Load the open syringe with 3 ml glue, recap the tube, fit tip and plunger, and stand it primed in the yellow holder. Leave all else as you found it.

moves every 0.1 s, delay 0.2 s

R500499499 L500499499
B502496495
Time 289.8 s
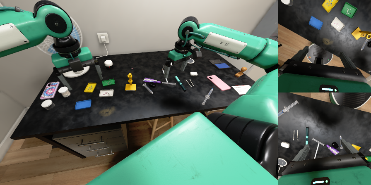C548 R547590366500600500414500449110e630550327 L445574329499600499586501551110e374531270

B505487481
R501500500 B510476464
L503500501 B514466450
B516459441
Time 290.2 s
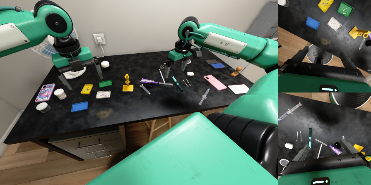C548 R548589367501600501414501449110e631550328 L446574329500600500586500551110e375531272

B516457438
B515459440
L500498497 B513466450
B509477465
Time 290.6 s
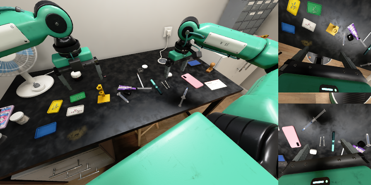C548 R548590366500600500414500449110e626550327 L445574329499600499586501551110e371531265

B505488481
hold
hold
hold
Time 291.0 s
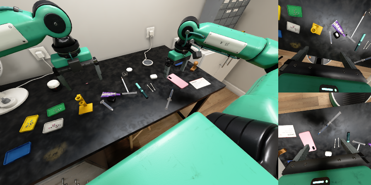C548 R547590366500600500414500449110e629550327 L445574328499600499586501551110e373530269

hold
hold
hold
hold
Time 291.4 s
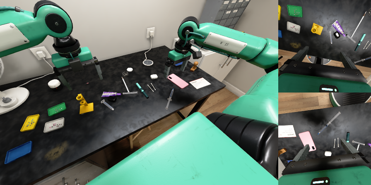C548 R547590366500600500414500449110e630550327 L445574329499600499586501551110e374531270

hold
hold
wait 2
R497499498500501501500
R494499497499502503500
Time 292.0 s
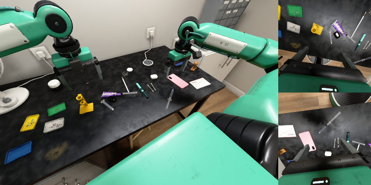C548 R547590366500600500414500449110e630550327 L445574329499600499586501551110e374531270

R491499496499503504500
R488500496499504505500
R484500494498505507500
R481499493496506509500
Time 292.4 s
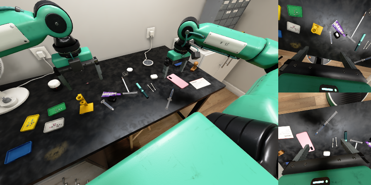C548 R544590365496600499412496452110e630550327 L445574329499600499586501551110e374531270

R478497493496507510500
R474496491495509512500
R471495490493511513500
R469494489492512514500
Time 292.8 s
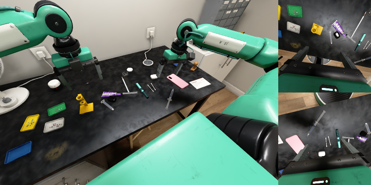C548 R535590363481598495410481462110e629550328 L445574329499600499586501551110e374531270

R467491489490513515500
R465488488488515516500
R463485488486516517500
R462481489484518518500
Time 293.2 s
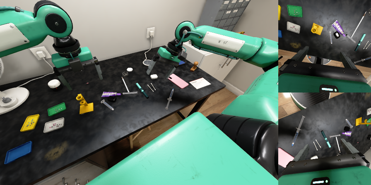C548 R521587359459590487411457483110e629549329 L445574329499600499586501551110e374531270

R462477490481519518500
R463474492478520518500
R464471495475521518500
R465468498472522518500
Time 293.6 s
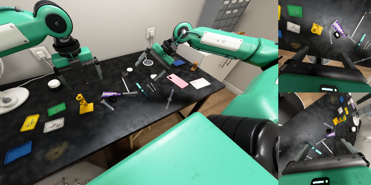C548 R505579355433572481426436521110e628549330 L445574329499600499586501551110e374531270

R467465503470523519500
R470464508467524519500
R475465513464524518500
R479466520462524518500
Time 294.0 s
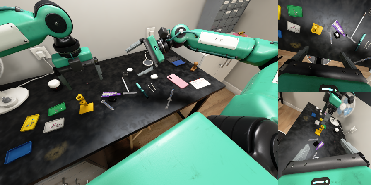C548 R490565356410541484460441570110e626549332 L445574329499600499586501551110e374530270

R484469526460524519500
R489473531458524519500
R495479537456524519500
R501486541455525519500
